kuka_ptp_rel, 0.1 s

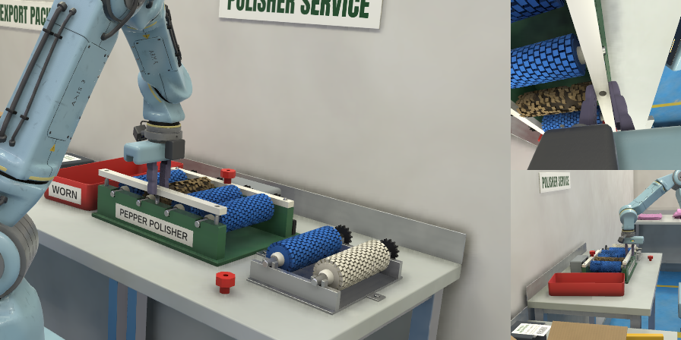R joints 41 19 63 120 -38 62 107, 438 71 94, 1 0 -100, -100 0 -1, 17. Torso joints 428. Camera -361 -811 404, 75 62 -22, 65 -76 7

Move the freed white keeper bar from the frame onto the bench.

PTP_REL {A1 3.25, A2 -3.20, A3 2.24, A4 1.27, A5 3.24, A6 0.22, A7 -2.76}
GRIP(0.5)
